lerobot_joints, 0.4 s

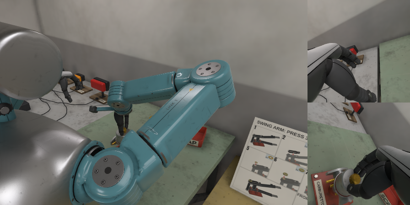R joints 127 33 -113 129 64 -64 88, 456 -73 975, -1 0 -100, 96 29 0, 29, tips 16 25 124, 21 69 126, 4 69 125. L joints 58 31 -21 121 35 -102 49, 558 201 1040, 21 -24 -95, -98 -12 -18, 76, tips 15 -1 125, 21 -92 125, 4 -92 125. Torso joints 247. Base. Camera -172 -392 1460, 84 26 -47, 30 -95 1
{"right_j1.pos": 127.0, "right_j2.pos": 33.0, "right_j3.pos": -112.7, "right_j4.pos": 128.5, "right_j5.pos": 64.3, "right_j6.pos": -63.9, "right_j7.pos": 87.9, "right_grip.pos": 31, "right_thumb_x.pos": 15.7, "right_thumb_y.pos": 24.7, "right_thumb_z.pos": 124.1, "right_index_x.pos": 20.8, "right_index_y.pos": 68.9, "right_index_z.pos": 125.6, "right_middle_x.pos": 4.4, "right_middle_y.pos": 69.2, "right_middle_z.pos": 124.9, "left_j1.pos": 58.4, "left_j2.pos": 31.4, "left_j3.pos": -21.1, "left_j4.pos": 121.3, "left_j5.pos": 35.3, "left_j6.pos": -101.7, "left_j7.pos": 48.9, "left_grip.pos": 79, "left_thumb_x.pos": 15.3, "left_thumb_y.pos": -1.5, "left_thumb_z.pos": 124.7, "left_index_x.pos": 21.1, "left_index_y.pos": -92.3, "left_index_z.pos": 125.1, "left_middle_x.pos": 4.1, "left_middle_y.pos": -92.3, "left_middle_z.pos": 125.3, "t1.pos": 247.0, "forward.pos": 0.0, "left.pos": 0.0, "turn_left.pos": 0.0}

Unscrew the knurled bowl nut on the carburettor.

{"right_j1.pos": 127.3, "right_j2.pos": 13.4, "right_j3.pos": -110.9, "right_j4.pos": 115.9, "right_j5.pos": 81.6, "right_j6.pos": -92.4, "right_j7.pos": 135.0, "right_grip.pos": 31, "right_thumb_x.pos": 14.7, "right_thumb_y.pos": 24.7, "right_thumb_z.pos": 124.1, "right_index_x.pos": 20.9, "right_index_y.pos": 68.6, "right_index_z.pos": 125.7, "right_middle_x.pos": 4.4, "right_middle_y.pos": 68.9, "right_middle_z.pos": 124.8, "left_j1.pos": 58.4, "left_j2.pos": 31.4, "left_j3.pos": -21.0, "left_j4.pos": 121.3, "left_j5.pos": 35.4, "left_j6.pos": -101.7, "left_j7.pos": 48.9, "left_grip.pos": 79, "left_thumb_x.pos": 15.4, "left_thumb_y.pos": -1.2, "left_thumb_z.pos": 124.7, "left_index_x.pos": 21.1, "left_index_y.pos": -92.2, "left_index_z.pos": 125.5, "left_middle_x.pos": 4.1, "left_middle_y.pos": -91.8, "left_middle_z.pos": 125.3, "t1.pos": 246.8, "forward.pos": 0.0, "left.pos": 0.1, "turn_left.pos": 0.0}
